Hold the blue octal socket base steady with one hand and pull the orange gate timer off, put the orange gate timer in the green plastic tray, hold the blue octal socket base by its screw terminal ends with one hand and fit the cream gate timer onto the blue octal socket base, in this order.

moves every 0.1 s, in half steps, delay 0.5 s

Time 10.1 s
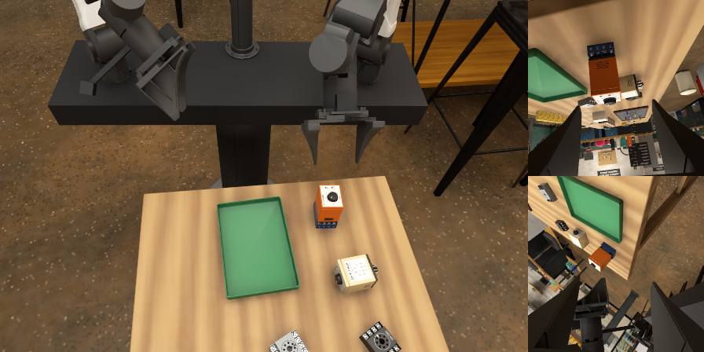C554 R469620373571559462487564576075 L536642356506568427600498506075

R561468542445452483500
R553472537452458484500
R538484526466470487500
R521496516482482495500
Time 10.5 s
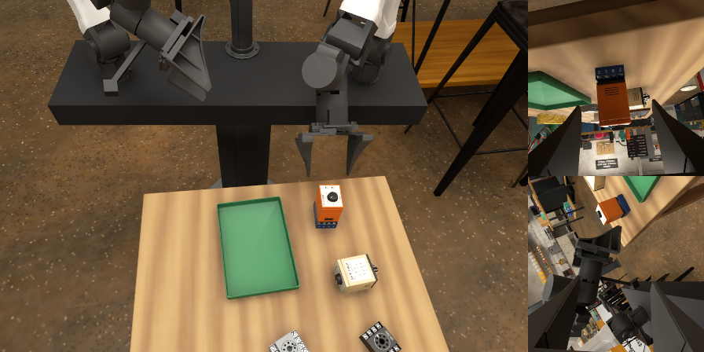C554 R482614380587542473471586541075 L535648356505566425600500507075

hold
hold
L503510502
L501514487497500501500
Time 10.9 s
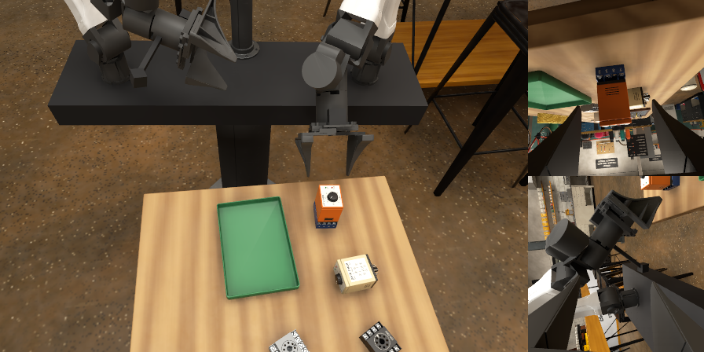C554 R491608386595527485474596507075 L535648356505566425600500507075

L500518468492502502500
L496520450486504504500
L499520437482504503500
L496516438482504503500
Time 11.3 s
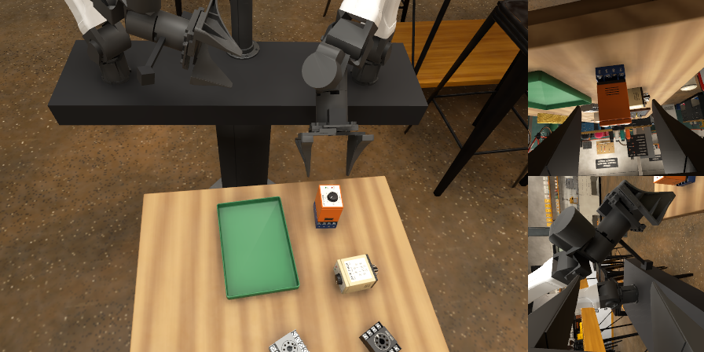C554 R492608386596526487474597504075 L535649356505566425600500507075

L498514446486504501500
L497512457488504500500
L498506462490502501500
L496500470
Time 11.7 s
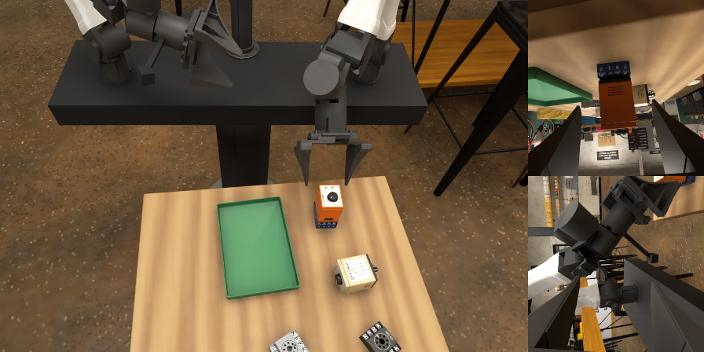C554 R492608386596526487474597504075 L534650349503560420600503505075

hold
hold
hold
L496496491497502501460
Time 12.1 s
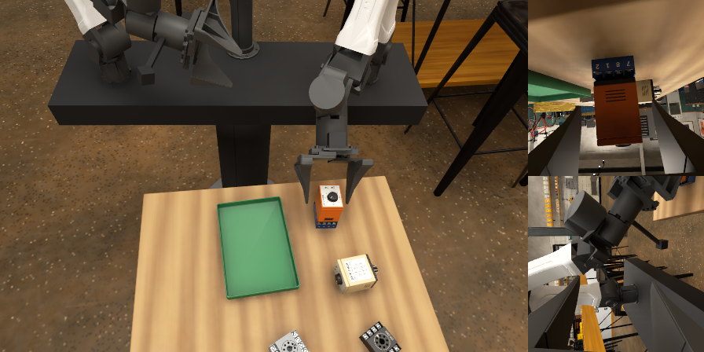C554 R492608386596526487474597504075 L534653342501554416600503503075

L496496491497502501460
L496498491497500501460
L498498492498500499460
L499498493498500499490
L499500493498500499490
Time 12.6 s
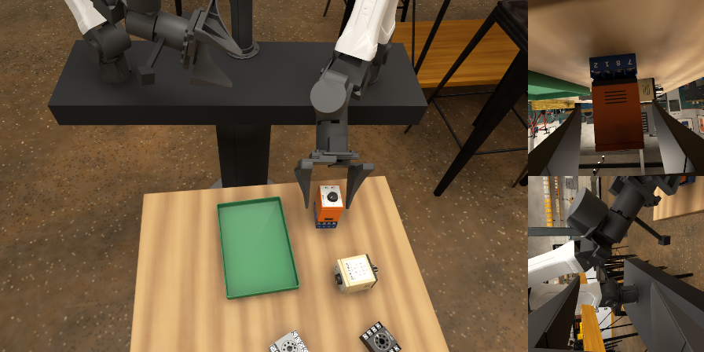C554 R492608386596526487474597504075 L534653340501553415600504503075

L497494494500500500490
L500472496500498500500
L500444500502496501500
L496418516515494513500
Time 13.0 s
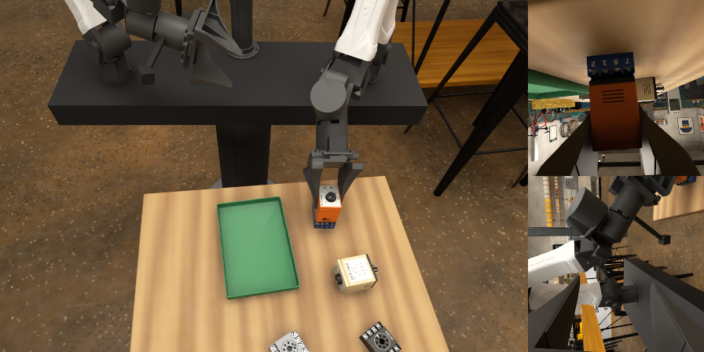C554 R492608386596526487474597504075 L534653340501553415600504503039

L485400526530494528500
L470402536543492545500
L465416542553486553500
L464432546561482555500
L464440546562478554500
L464442544563474552500
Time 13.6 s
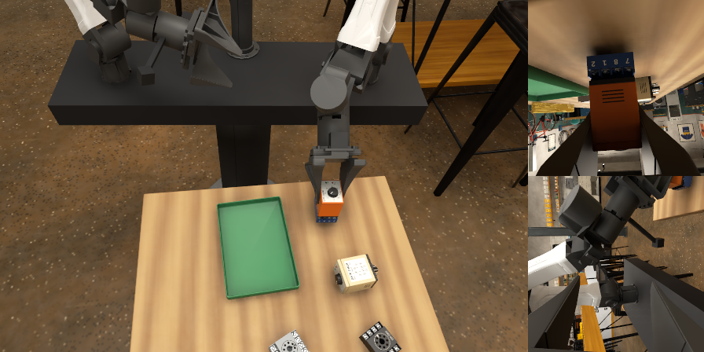C554 R492608386596526487474597504075 L535648343501561421600504505039

L464450539564470550500
L464456539564466546500
L466458540566464542500
L466458540567462540500
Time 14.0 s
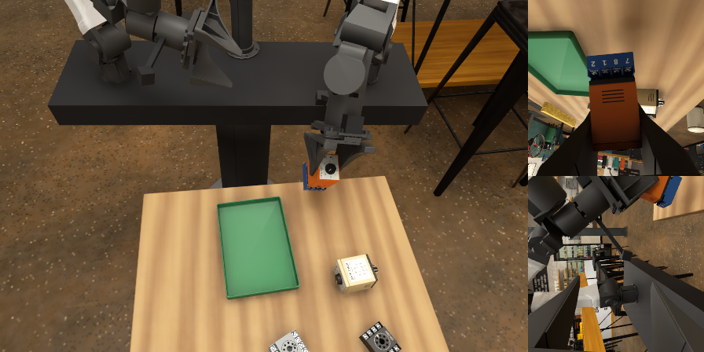C554 R492608386596526487474597504075 L530637353486583446594528518039

L466456540567460540500
L466456540568458539500
L466456540569456537500
L469456538568456534500
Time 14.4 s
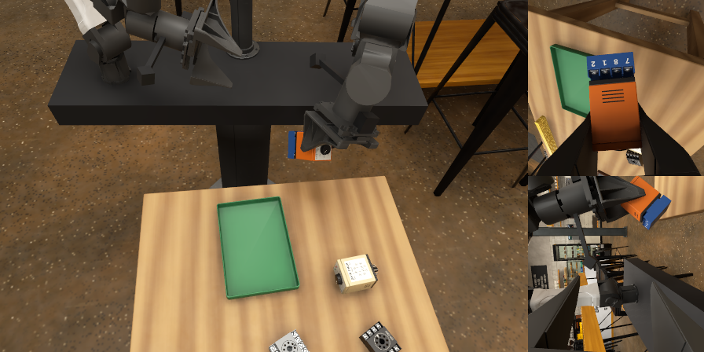C554 R492608386596526487474597504075 L524631361469592477579538547039

R503504502 L471456534565458532500
R511504493498500499500 L476464530556464527500
R518504485498502499500 L480474528547472522500
R515502486 L485482519532482516500
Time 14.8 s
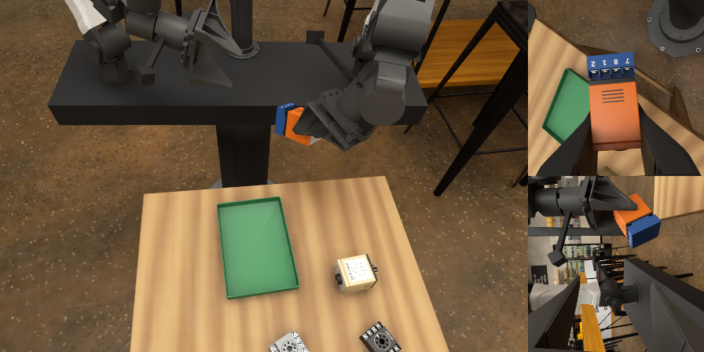C554 R492608386596526487474597504075 L519625370453588504558527577039

hold
hold
hold
R524494491497500494500
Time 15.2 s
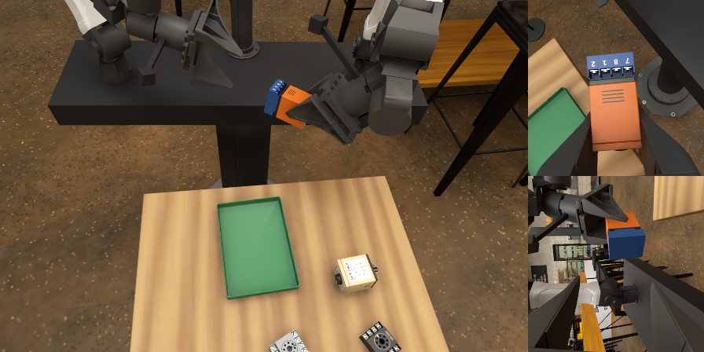C554 R492608385596526487474597504075 L515619375437575520535504593039

R542500487496500491500
R557508482494500490500
R561510482494500490500
R559508481496500491500
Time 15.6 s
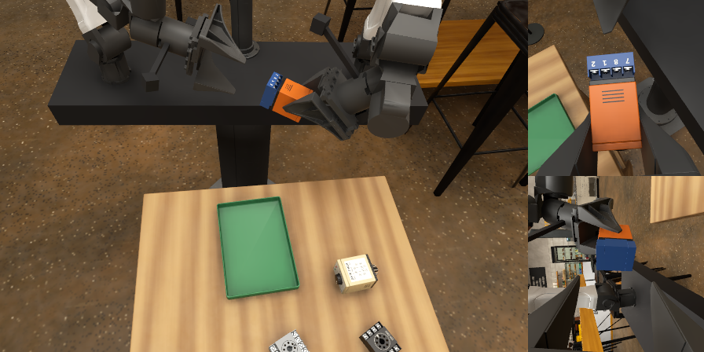C554 R493610384595527486473596505075 L514618377434571523531498595039

R554504482
R546500485
R536498486
R524498491
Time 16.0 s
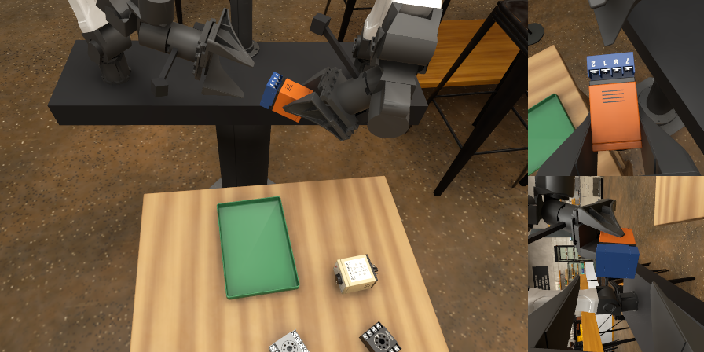C554 R499612382596523486477597503075 L514618377434571523531498595039

R515496495499502497500
hold
R506492497
R506492497499500497460
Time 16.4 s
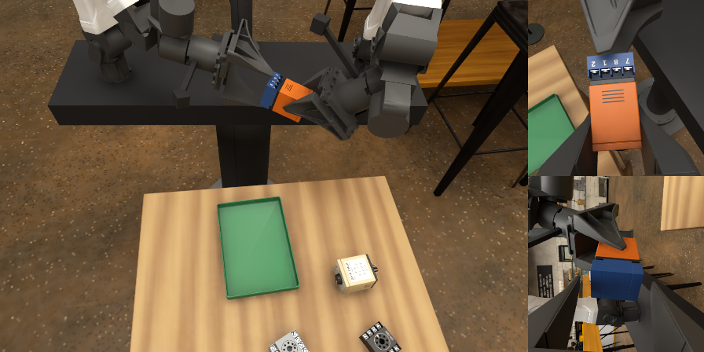C554 R507613380597521486479598502075 L514618377434571523531498595039

R506492497499500497460
R506492497499500497460
R505492499499500497460
R505492499499500497490
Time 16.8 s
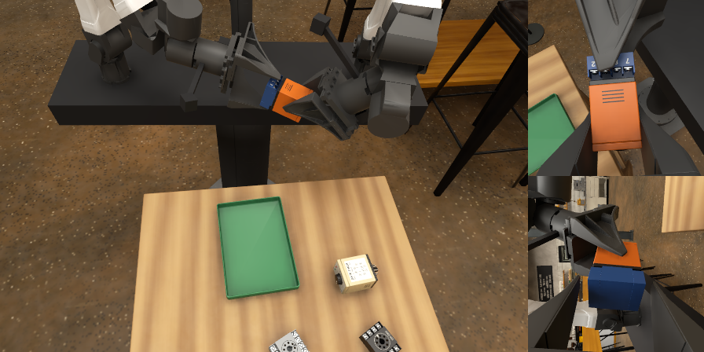C554 R509614379597521486479598502075 L514618377434571523531498595039

R505492496499500497490
R506492497499500497490
R505492499
hold
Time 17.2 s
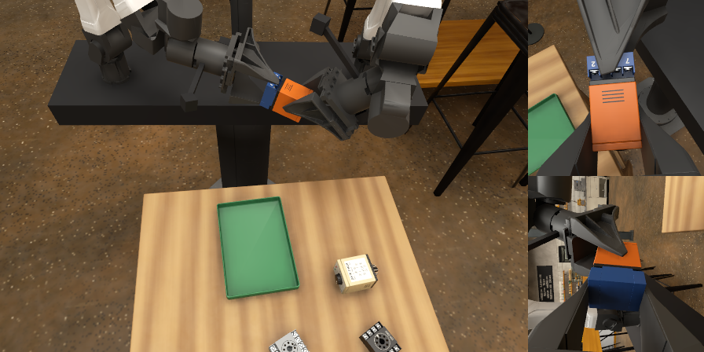C554 R509614379597521485479598502051 L515619376434572523531498595039

hold
hold
R501494498 L507504495501496498500
R499496497 L518516485496496491500
R494498499498502499500 L529526477493494484500
R492500498 L542538471489494475500
R486500497 L562554460484492463500
R481502496500504500500 L583570448481490452500
R480502495 L595580442478488446500
R477502496 L607590437477486439500
R475502495 L618596431476486433500
R473502494498506499500 L626602429473484430500
R473502494 L629604426473484427500
R472500496498506499500 L632606426473484427500
L632604426473484427500
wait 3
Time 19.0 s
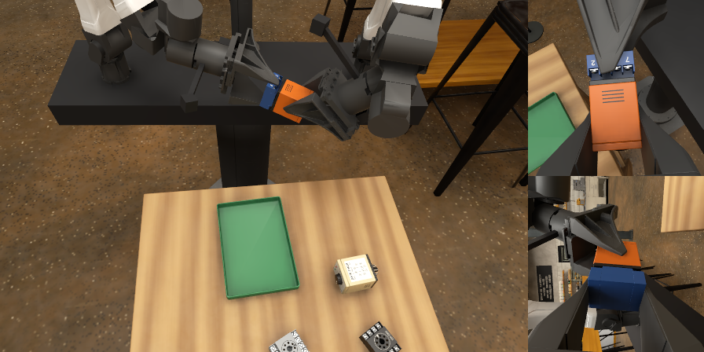C554 R508615379597521485479598502051 L516620376436574521530498595039

hold
R496484495
R498484496499502495500 L499512497
R503486499508504491500 L483518481503502502500
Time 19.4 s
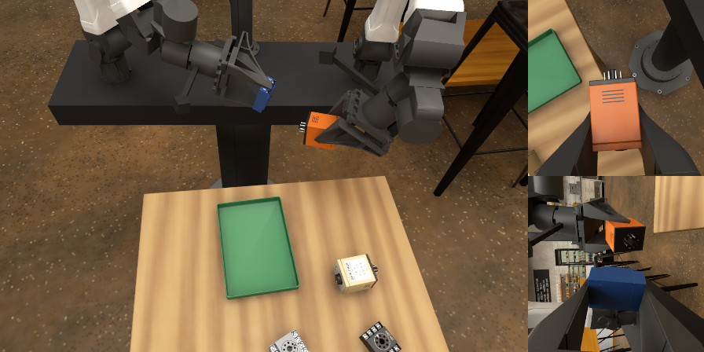C554 R506616379596523484477597503051 L531631367458591508523502597039

R507488504522504485500 L464524461
R514488508537506480500 L440528431503504506500
R523492513551506476500 L419526408503504511500
R529498519561504475500 L402528393504506514500
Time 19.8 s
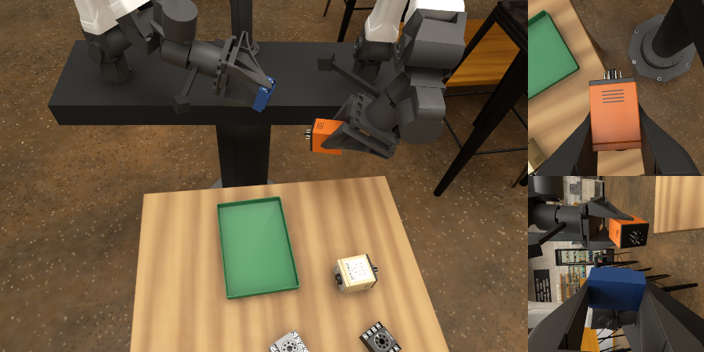C554 R505616379596523483477597503051 L532632366462592507523502597039

R531496518566504473500 L392532390505506515500
R532490516570502471500 L389538388507508516500
R534486517570500471500 L395544394508508514500
R533486519570498471500 L412558413509506512500
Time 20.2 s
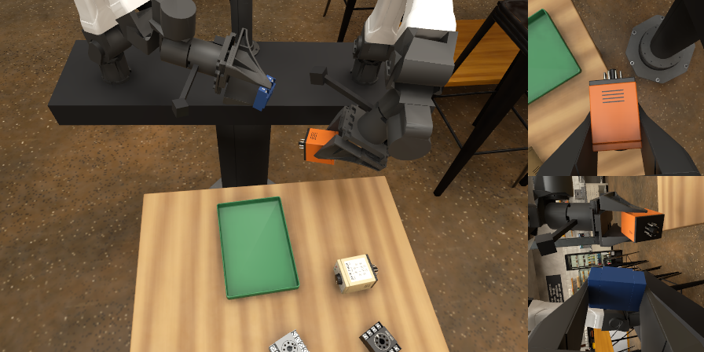C554 R507615379597518484485597519051 L527637360461592511525499597039

R533486519567496471500 L432572438510504510500
R533486519565494475500 L454576467
R531486518560494476500 L476570486
R527486518549494479500 L488552498
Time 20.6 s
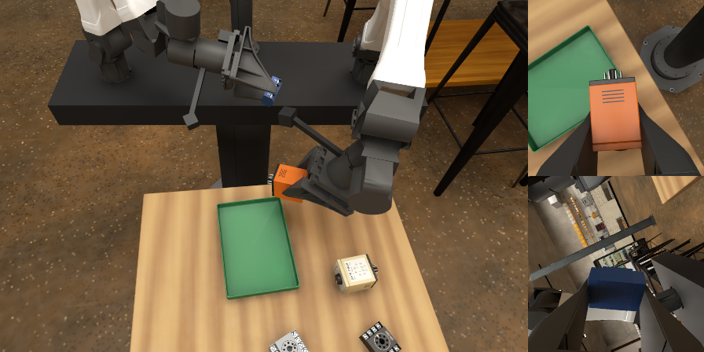C554 R510617382598511487498582557051 L510643341456588515529499596039

R521488512538494482500 L488534498
R515488506523494488500 L489520499
R511486504
hold
